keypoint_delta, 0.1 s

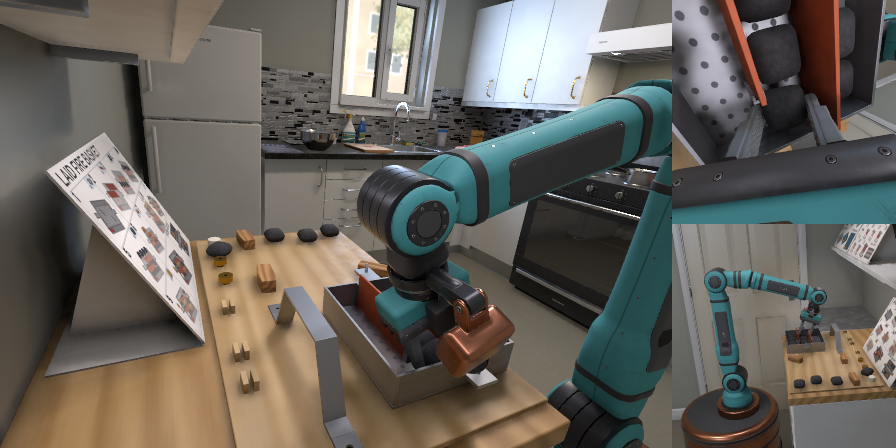R 158 309 398, 34 93 15, 84 -38 39, 47. Camera 355, 2 32 95, 100 -7 0

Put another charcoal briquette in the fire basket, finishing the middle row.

R502505501504498502496502498
